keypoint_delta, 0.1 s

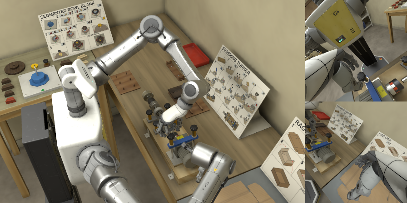R 103 1245 969, -24 97 6, 75 14 65, 89, tips 10 -2 134, 25 104 136, 6 104 135, -12 104 131. L -30 1251 1206, 0 100 1, 94 -1 35, 46, tips 13 -19 134, 26 -82 136, 6 -82 136, -11 -43 71. Base. Camera 1492, -6 66 74, 100 9 0

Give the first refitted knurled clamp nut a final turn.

R500500500504501502497500496t500499500m500501499r500500500 L499509500505500498495499497t500501500i499500499m500500499r500500500 B500500500
